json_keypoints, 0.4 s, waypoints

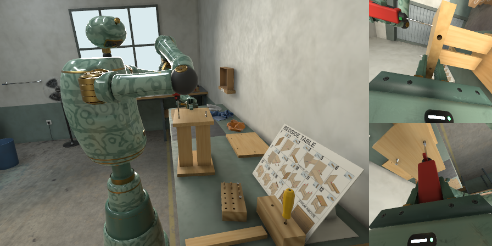R 330 35 1293, 19 46 -87, -93 36 -1, 42. L 412 179 1110, -9 -100 0, 0 0 -100, 18. Base. Camera 284 -994 1443, 7 94 -32, 99 -9 -7
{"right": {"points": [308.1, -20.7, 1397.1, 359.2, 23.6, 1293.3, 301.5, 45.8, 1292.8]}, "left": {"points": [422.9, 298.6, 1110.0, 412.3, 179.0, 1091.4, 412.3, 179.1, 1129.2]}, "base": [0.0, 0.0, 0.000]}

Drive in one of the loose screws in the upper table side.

{"right": {"points": [309.2, -19.7, 1390.9, 341.6, 31.1, 1286.6, 322.2, 39.1, 1286.6]}, "left": {"points": [423.0, 298.5, 1109.2, 412.2, 179.0, 1098.9, 412.2, 179.0, 1118.9]}, "base": [-0.1, 0.0, 0.000]}
